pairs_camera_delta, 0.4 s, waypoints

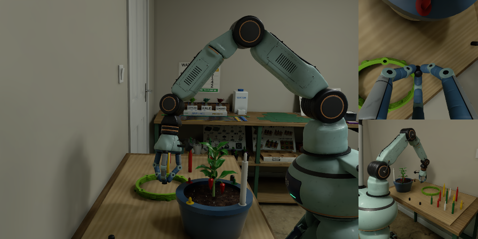R -49 200 1032, -10 99 -8, -92 -12 -37, 12, tips 0 -13 146, 12 7 145, -13 7 146. Base. Camera 1257, 2 -98 -19

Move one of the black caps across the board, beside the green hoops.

position x=+127 y=+25 z=+70 rotation rx=+3.9 ry=-17.2 rz=-4.0 grip=-12 thumb thumb_x=+0 thumb_y=+9 thumb_z=-5 index index_x=-11 index_y=-5 index_z=-6 middle middle_x=+13 middle_y=-8 middle_z=-8 | base forward=+0 left=+0 turn_left=+0.0
